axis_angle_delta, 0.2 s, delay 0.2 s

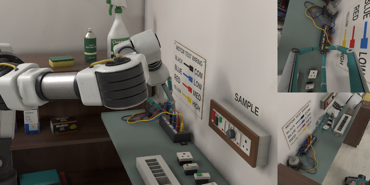R 579 -93 150, 41 34 -85, 88 -40 26, 37, tips 0 -25 200, 21 13 200, -22 13 200. Camera -3 -1329 673, 34 88 -33, 93 -35 2

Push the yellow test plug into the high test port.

position: -1.0 0.0 0.6; rotation: -0.23 0.97 -0.01 0.3; thumb: 0.0 0.0 0.0; index: 0.0 0.0 0.0; middle: 0.0 0.0 0.0
